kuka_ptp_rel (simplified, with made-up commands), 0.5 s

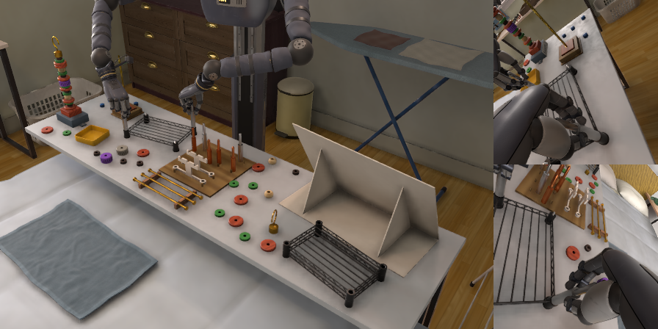R joints 52 62 -80 88 101 -35 -45, 512 -303 103, 0 0 -100, 59 81 0, 9, tips 16 35 124, 24 57 125, 6 60 125, -10 41 59, -21 41 54. L joints 57 22 -89 92 77 -47 -31, 411 -59 103, 0 0 -100, 10 99 0, 9, tips 16 -35 124, 24 -58 125, 6 -60 125, -10 -43 56, -22 -42 52. Torso joints 815. Base. Camera 1906 650 982, -78 -26 -57, -31 95 0

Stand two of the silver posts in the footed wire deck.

R: PTP_REL {A1 -11.87, A2 0.85, A3 11.44, A4 11.53, A5 -50.79, A6 -1.87, A7 67.36}
R: GRIP(0.0)
R: SET_thumb({thumb_x 0.1, thumb_y -4.6, thumb_z 2.1})
R: SET_index({index_x -0.2, index_y 1.5, index_z 0.6})
R: SET_middle({middle_x 0.3, middle_y 2.2, middle_z 1.2})
R: SET_ring({ring_x -0.9, ring_y 1.0, ring_z -1.3})
R: SET_little({little_x -0.4, little_y 0.5, little_z -3.4})
L: PTP_REL {A1 3.00, A2 -7.52, A3 0.13, A4 -13.48, A5 19.32, A6 -15.79, A7 -38.88}
L: GRIP(0.0)
L: SET_thumb({thumb_x -0.6, thumb_y 2.1, thumb_z 1.0})
L: SET_index({index_x 0.5, index_y -0.7, index_z 1.0})
L: SET_middle({middle_x 0.0, middle_y -0.8, middle_z 0.9})
L: SET_ring({ring_x -0.1, ring_y 1.1, ring_z 2.5})
L: SET_little({little_x 0.7, little_y 1.0, little_z 0.8})
